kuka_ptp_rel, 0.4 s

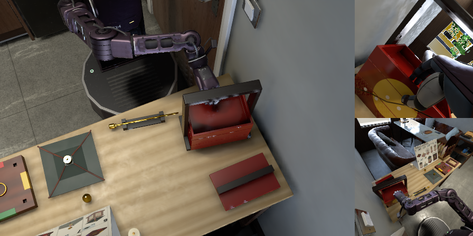R joints 117 -5 -99 71 65 -73 80, 585 164 129, 33 3 -95, 94 6 33, 30, tips 13 18 104, 18 61 105, 3 60 105, -10 59 102, -23 61 91. Torso joints 410. Base. Camera 1064 -157 1301, -36 14 -92, 38 92 0

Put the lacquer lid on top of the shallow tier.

PTP_REL {A1 0.24, A2 -0.08, A3 0.30, A4 -0.46, A5 0.31, A6 -0.13, A7 -0.55}
GRIP(29.1)
SET_little({little_x -0.3, little_y 1.3, little_z -0.1})
